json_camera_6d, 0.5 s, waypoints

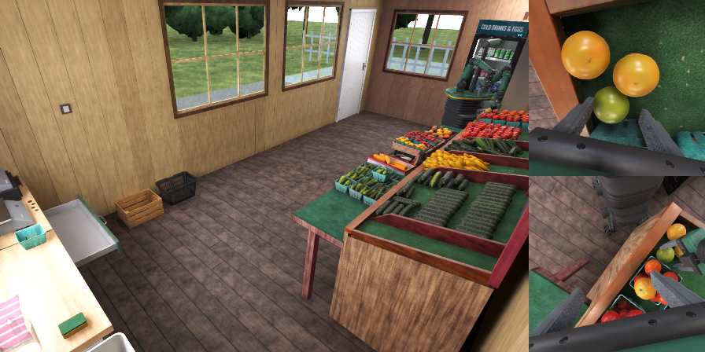R 2702 -1007 3750, -1 87 49, 100 -2 7, 110. L 2892 -782 3860, -19 93 31, 42 36 -83, 75. Base. Camera 2095, 1 -87 -49
{"right": {"position": [2.702, -1.007, 3.750], "rotation": [-0.070, -0.494, 0.867, 0.997, -0.022, 0.068], "gripper": 0.110}, "left": {"position": [2.892, -0.782, 3.860], "rotation": [0.885, 0.030, 0.464, 0.423, 0.361, -0.831], "gripper": 0.075}, "base": [0.000, 0.000, 0.000]}

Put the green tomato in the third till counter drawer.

{"right": {"position": [2.702, -1.007, 3.750], "rotation": [-0.070, -0.493, 0.867, 0.997, -0.022, 0.068], "gripper": 0.110}, "left": {"position": [2.889, -0.788, 3.868], "rotation": [0.885, 0.030, 0.464, 0.423, 0.359, -0.832], "gripper": 0.075}, "base": [0.000, 0.000, 0.000]}
